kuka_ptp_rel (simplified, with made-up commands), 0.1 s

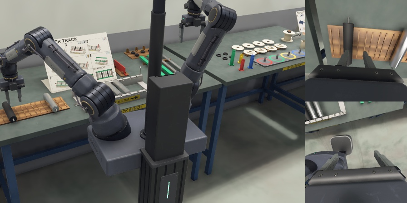R joints 14 -13 4 94 -19 95 -12, 294 -362 402, 0 0 -100, 0 -100 0, 110. L joints 24 45 -10 66 -12 59 -19, 523 490 85, 0 0 -100, 11 -99 0, 43. Torso joints 581. Base. Camera -1126 573 981, 77 -40 -49, -43 -90 6

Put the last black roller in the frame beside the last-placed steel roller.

L: PTP_REL {A1 1.20, A2 0.94, A3 0.19, A4 -2.15, A5 0.29, A6 0.88, A7 -1.25}
